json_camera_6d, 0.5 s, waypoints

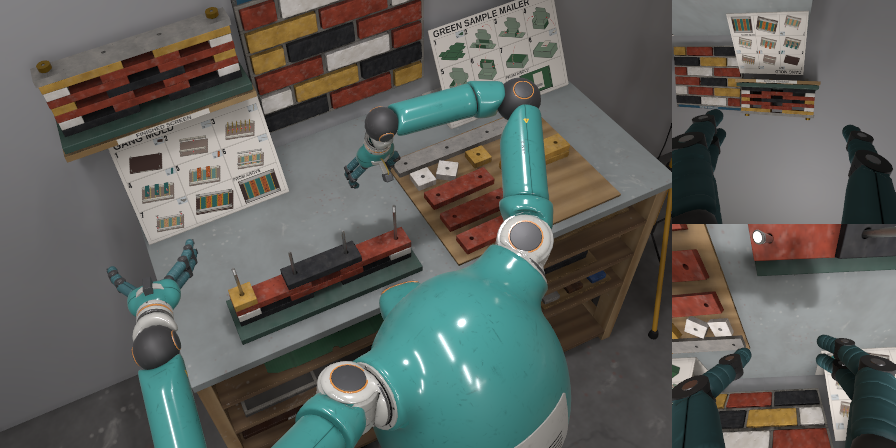R 85 -122 1649, -5 38 92, -91 36 -20, 72, tips 0 -45 145, 12 44 147, -12 44 146. L -338 69 1254, -24 -54 81, -96 28 -11, 126, tips 0 75 145, 12 -74 147, -12 -74 147. Base. Camera 1421, -10 -65 -76
{"right": {"position": [0.085, -0.122, 1.649], "rotation": [0.407, 0.853, -0.327, -0.912, 0.360, -0.195], "gripper": 0.072, "thumb": [0.000, -0.045, 0.145], "index": [0.012, 0.044, 0.147], "middle": [-0.012, 0.044, 0.146]}, "left": {"position": [-0.338, 0.069, 1.254], "rotation": [0.166, 0.799, 0.579, -0.955, 0.276, -0.107], "gripper": 0.126, "thumb": [0.000, 0.075, 0.145], "index": [0.012, -0.074, 0.147], "middle": [-0.012, -0.074, 0.147]}, "base": [0.000, 0.000, 0.000]}

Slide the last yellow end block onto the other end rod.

{"right": {"position": [0.222, -0.192, 1.733], "rotation": [0.406, 0.853, -0.327, -0.913, 0.361, -0.191], "gripper": 0.073, "thumb": [0.000, -0.045, 0.145], "index": [0.012, 0.044, 0.147], "middle": [-0.012, 0.044, 0.146]}, "left": {"position": [-0.338, 0.069, 1.254], "rotation": [0.166, 0.799, 0.578, -0.955, 0.276, -0.108], "gripper": 0.126, "thumb": [0.000, 0.075, 0.145], "index": [0.012, -0.074, 0.147], "middle": [-0.012, -0.074, 0.147]}, "base": [0.000, 0.000, 0.000]}
